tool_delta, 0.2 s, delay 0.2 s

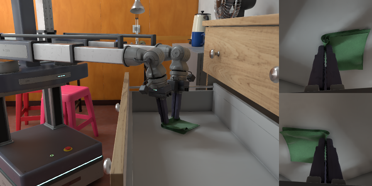R 94 332 856, 19 98 7, -69 8 72, 3. L 139 332 903, -8 98 -20, 72 -8 -69, 3. Camera 922, 0 26 97, 100 0 0

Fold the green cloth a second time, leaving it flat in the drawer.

R500500500500500500517 L501500500500500500517
